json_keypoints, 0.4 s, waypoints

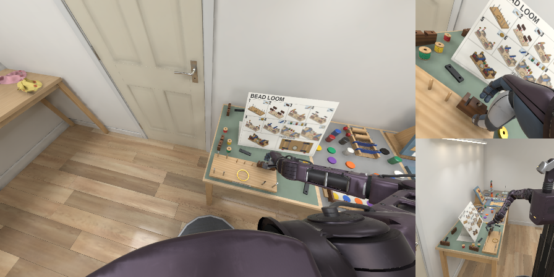R 372 -344 66, 5 9 -99, 91 -40 1, 31, tips 13 17 104, 19 61 105, 6 60 105, -8 34 49, -18 34 44. Base. Head -8 55. Camera 121 -14 701, 57 -8 -82, -14 -99 0
{"arm": {"points": [366.0, -355.6, 185.2, 348.8, -334.0, 65.6, 395.9, -354.8, 66.2], "thumb": [12.6, 16.5, 104.3], "index": [19.4, 60.8, 105.4], "middle": [5.8, 60.3, 104.6], "ring": [-8.4, 34.1, 48.9], "little": [-18.0, 33.8, 44.2]}, "base": [0.0, 0.0, 0.000], "head": [-0.141, 0.959]}

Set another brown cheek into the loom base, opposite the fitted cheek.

{"arm": {"points": [366.2, -356.6, 233.9, 348.6, -334.7, 114.3, 396.4, -355.9, 114.9], "thumb": [12.7, 17.0, 104.3], "index": [19.4, 62.1, 105.4], "middle": [5.8, 61.2, 105.6], "ring": [-8.4, 33.7, 53.5], "little": [-18.4, 34.1, 49.2]}, "base": [-0.1, 0.1, 0.000], "head": [-0.143, 0.958]}
